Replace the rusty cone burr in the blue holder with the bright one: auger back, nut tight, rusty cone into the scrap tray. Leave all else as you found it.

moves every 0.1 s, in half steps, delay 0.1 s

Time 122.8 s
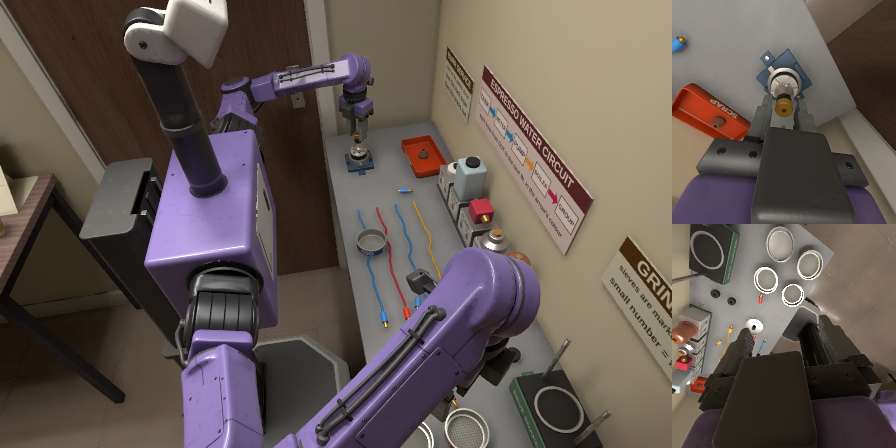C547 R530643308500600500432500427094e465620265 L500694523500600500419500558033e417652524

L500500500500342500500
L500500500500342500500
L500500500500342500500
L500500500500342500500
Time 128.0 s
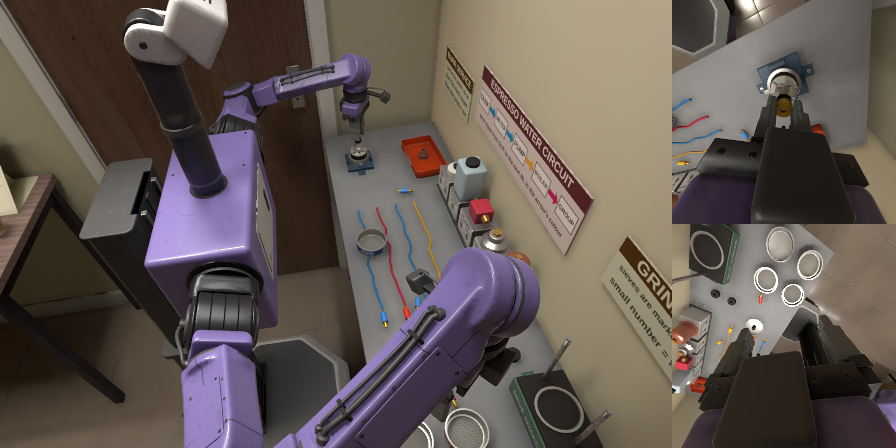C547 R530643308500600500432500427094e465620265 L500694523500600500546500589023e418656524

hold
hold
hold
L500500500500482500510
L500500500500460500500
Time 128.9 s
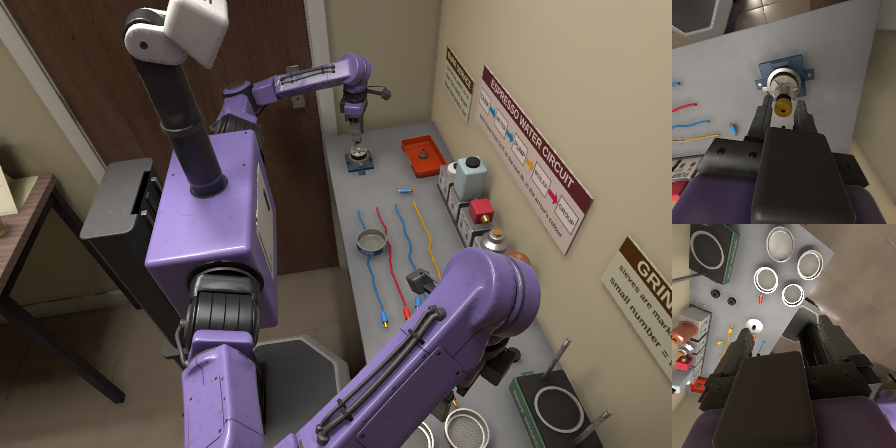C547 R530643308500600500432500427094e465620265 L500694523500600500508500600033e417654524

L500500500500344500500e498490501
L500500500500342500500
L500500500500342500500
L500500500500342500500
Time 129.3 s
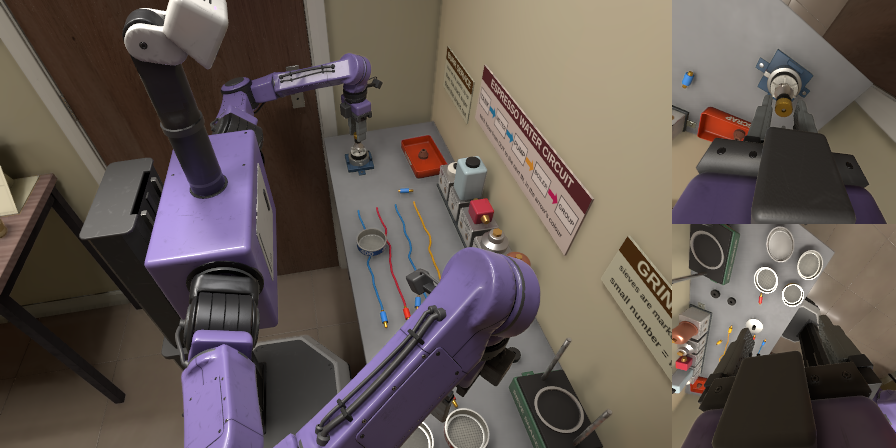C547 R530643308500600500432500427094e465620265 L500694524500600500441500580033e417653524

L500500500500342500500
L500500500500342500500
L501500498500342500500
L500500500500342500500
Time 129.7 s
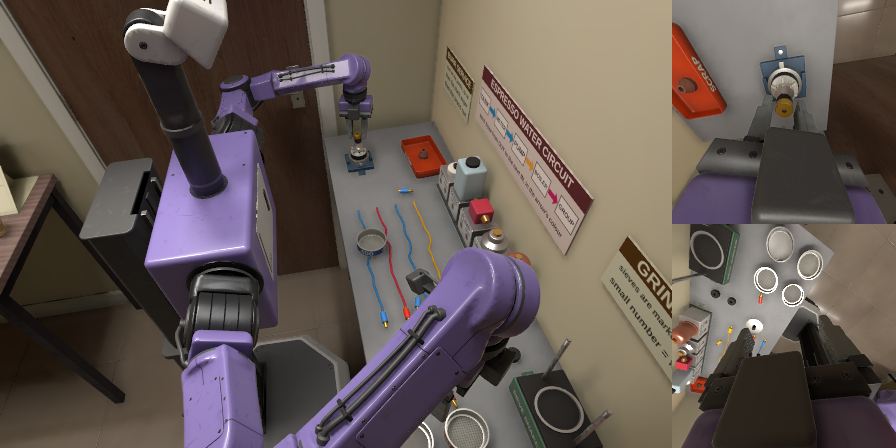C547 R530643308500600500432500427094e465620265 L500694524500600500400500499033e416650525

L500498500500342500500
L500500500500342500500
L500500500499342502500
L500500500500342500500
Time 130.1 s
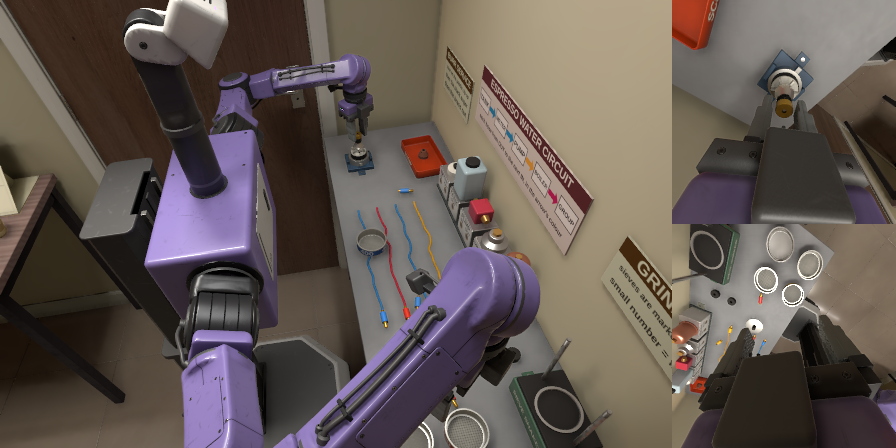C547 R530643308500600500432500427094e465620265 L500694524500600500426500433033e416649525

L500500500498342499500
L500500500500342500500
L498500499500342500500
L500500500500342500500
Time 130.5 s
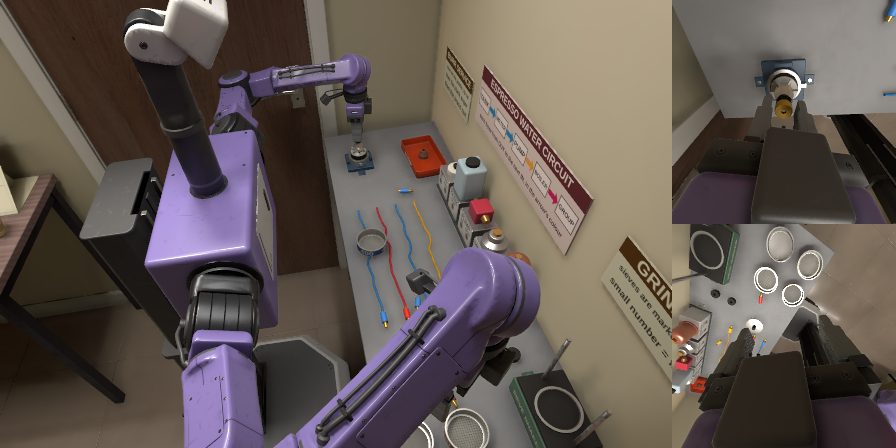C547 R530643308500600500432500427094e465620265 L500694524500600500511500401033e416647525

L500500500500342500500
L500500500500342500500
L500498500498340499500
L500500500500340500500
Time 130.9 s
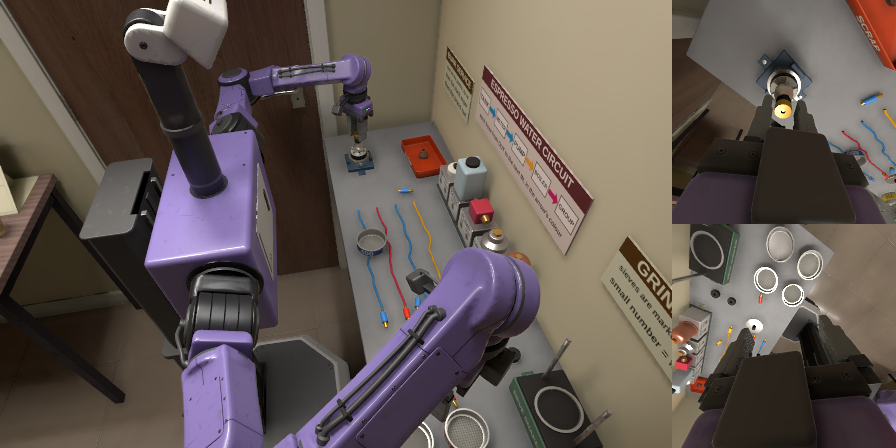C547 R530643308500600500432500427094e465620265 L500694524500600500581500441033e416646525

L500498500500342500500
L500500500500348500500
L500500500501382498500
L500500500500424500467
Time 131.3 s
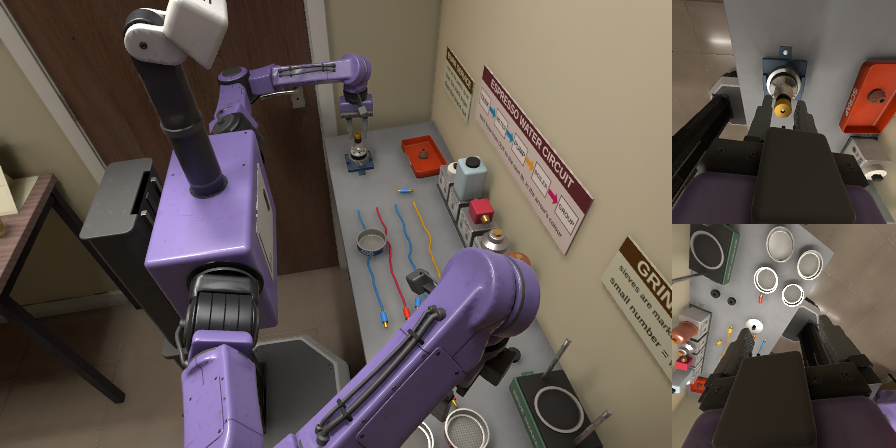C547 R530643308500600500432500427094e465620265 L500694524500600500598500520033e416645525

L498500499500464500500
L502500501500498500500
L502500501500548500500
L502500501500596500500
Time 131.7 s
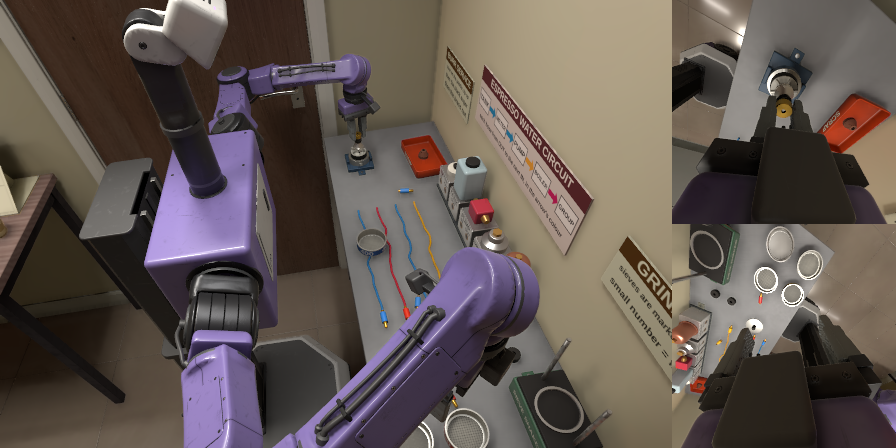C547 R530643308500600500432500427094e465620265 L500694523500600500591500541023e416645525

L502500501500632500500
L502500501500648500500
L502500501500656500500
L502500501500658500500
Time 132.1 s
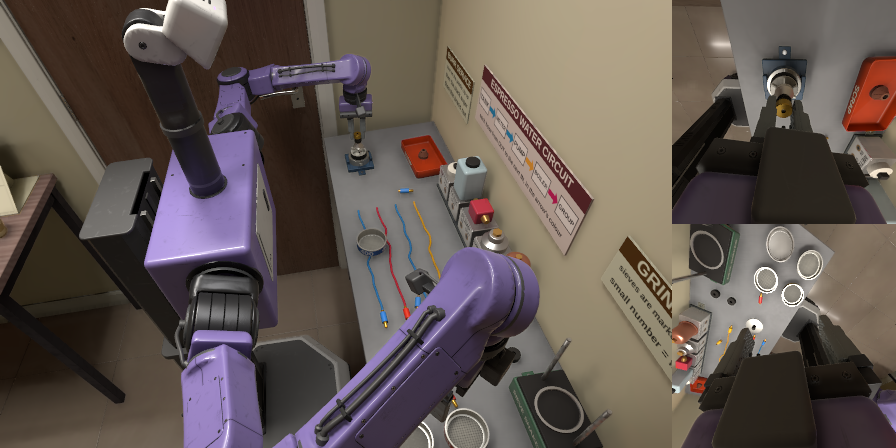C547 R530643308500600500432500427094e465620265 L500694523500600500597500477023e416646525

L502500501500660500500e502512499
L502500501500660500500
L502500501500660500500
L502500501500660500500
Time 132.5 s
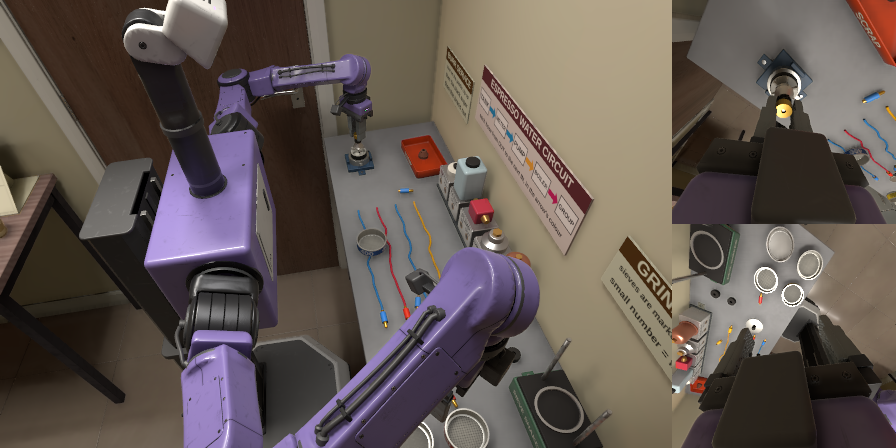C547 R530643308500600500432500427094e465620265 L500694523500600500548500412023e416647525

L502500501500660500500
L502500501500660500500
L502500501500660500500
L502500501500656500500
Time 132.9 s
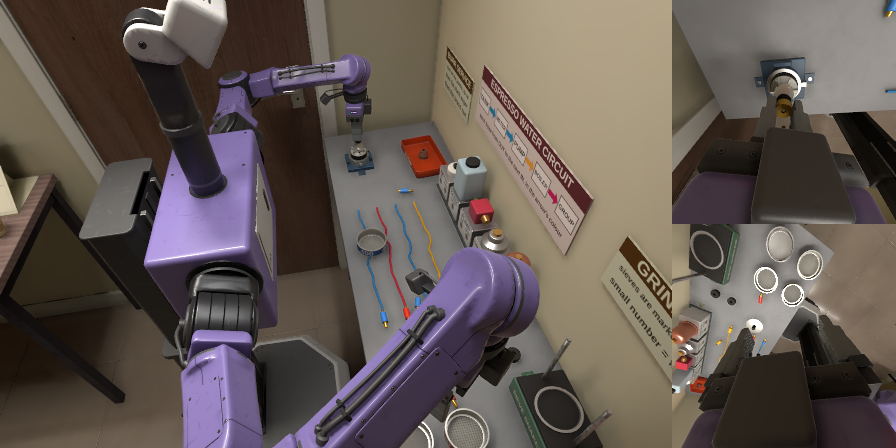C547 R530643308500600500432500427094e465620265 L500694523500600500467500406023e416649525

L500500500500496500500
hold
hold
hold
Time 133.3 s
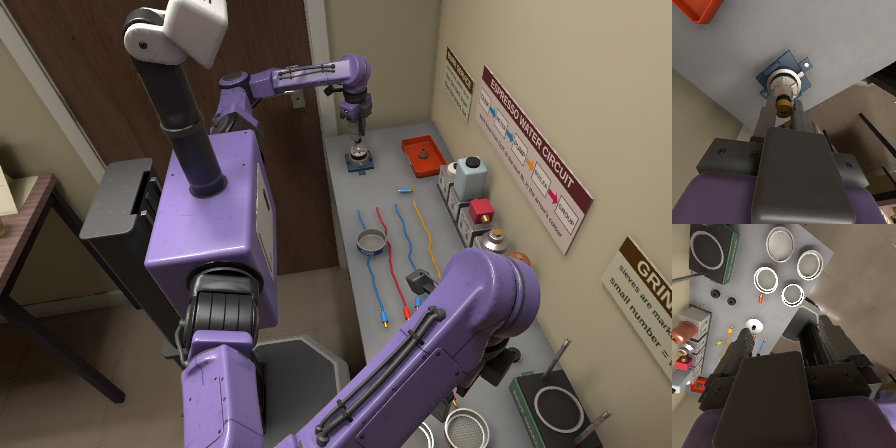C547 R530643308500600500432500427094e465620265 L500694523500600500448500414024e416648525

hold
L500500500500504500500
L500500500500520500500
L500500500500530500500
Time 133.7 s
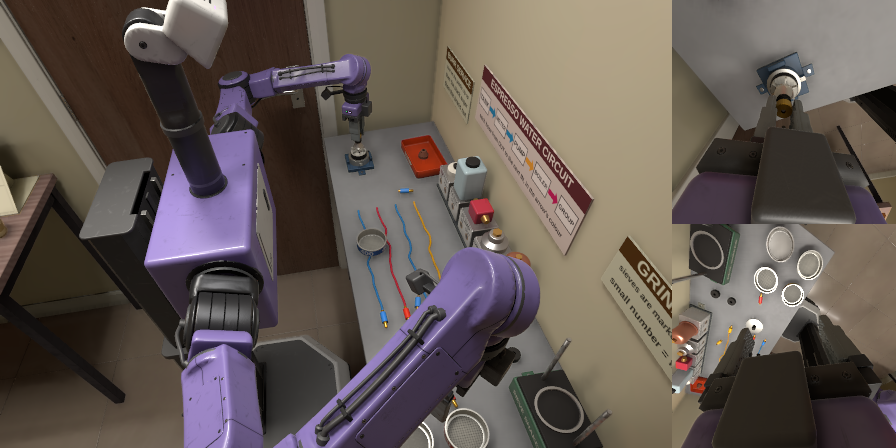C547 R530643308500600500432500427094e465620265 L500694523500600500458500409023e416648525

L500500500500534500500
L500500500500526500500
hold
hold
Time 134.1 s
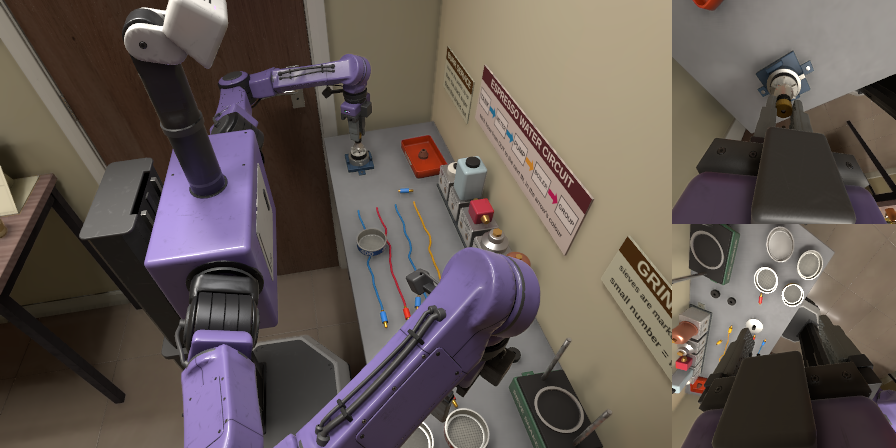C547 R530643308500600500432500427094e465620265 L500694523500600500445500416023e416649525

hold
hold
L500500500500504500519
hold
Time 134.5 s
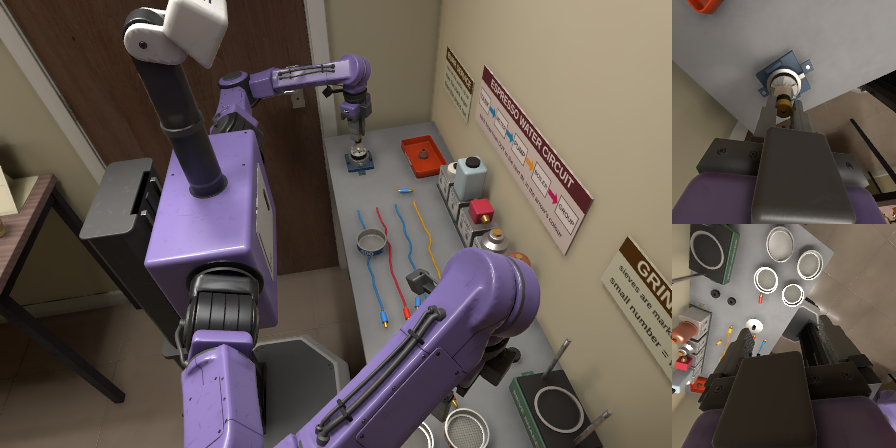C547 R530643308500600500432500427094e465620265 L500694523500600500444500417023e416649525

hold
hold
L500498500
L500490500
L500476500
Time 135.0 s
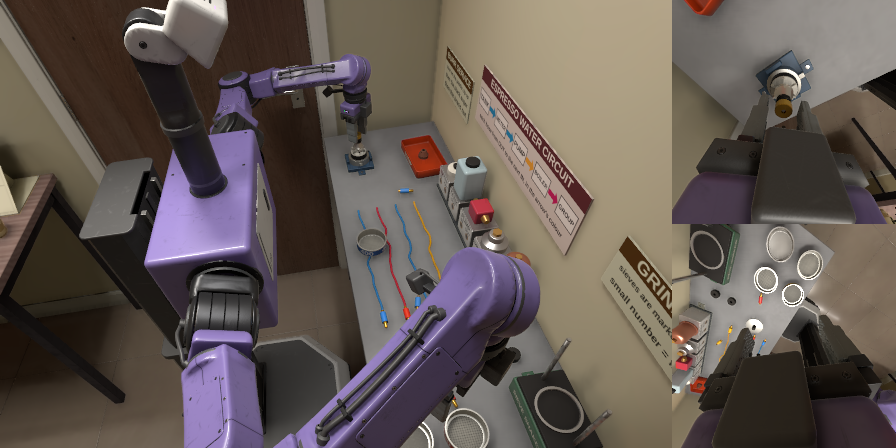C547 R530643308500600500432500427094e465620265 L500694523500600500443500418042e416649525

L500452500
L498428499500500500509
L490404491
L479392480500500500514
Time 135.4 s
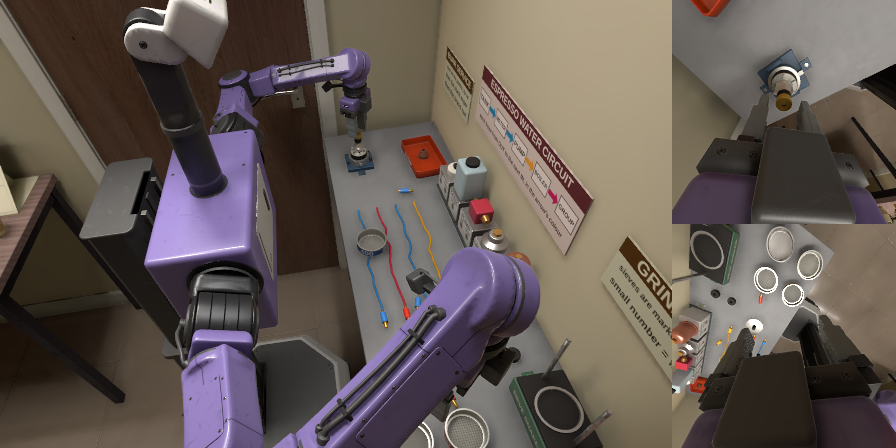C547 R530643308500600500432500427094e465620265 L500689523500600500443500418052e417648525

L467396468
L459412462500500500505
L462436465
L470456473
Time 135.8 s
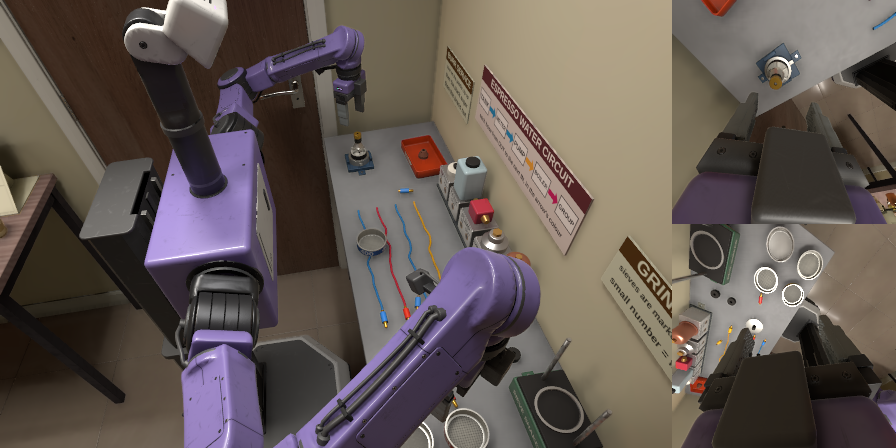C547 R530643308500600500432500427094e465620265 L495672519501600500443500418071e416646525

L481476485
hold
L497496497
hold
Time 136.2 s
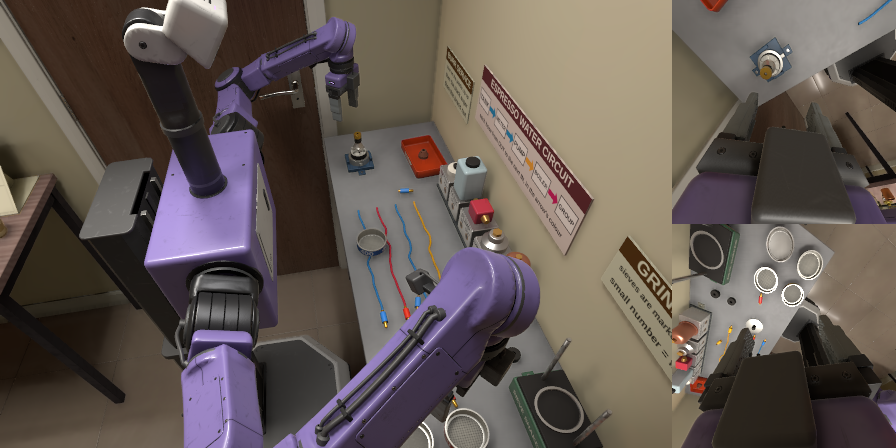C547 R530643308500600500432500427094e465620265 L492668516501600500443500418071e415646525

hold
hold
hold
hold
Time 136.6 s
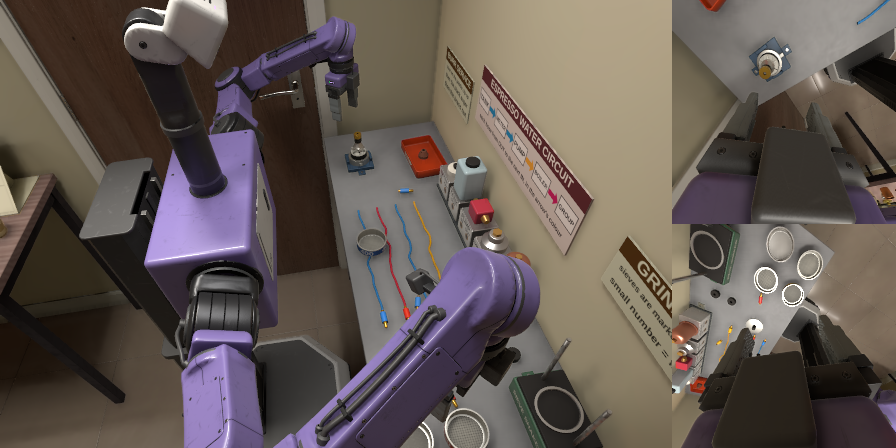C547 R530643308500600500432500427094e465620265 L492667516500600500443500418071e415646525

hold
hold
hold
hold
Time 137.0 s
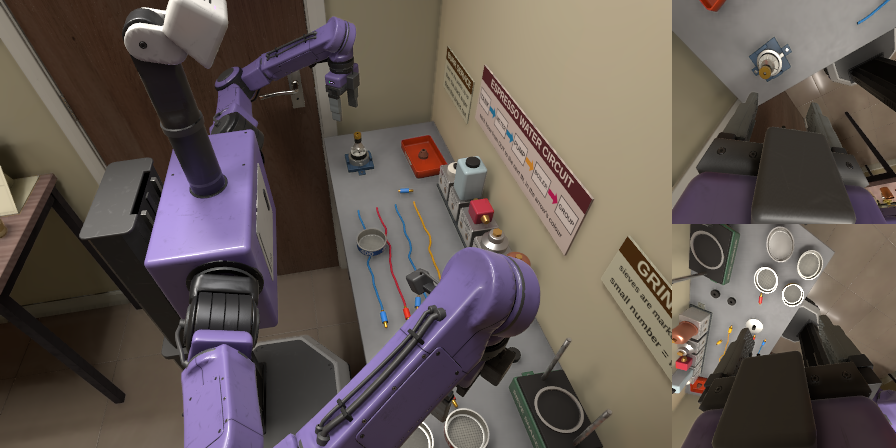C547 R530643308500600500432500427094e465620265 L492667516500600500443500418071e415646525

done
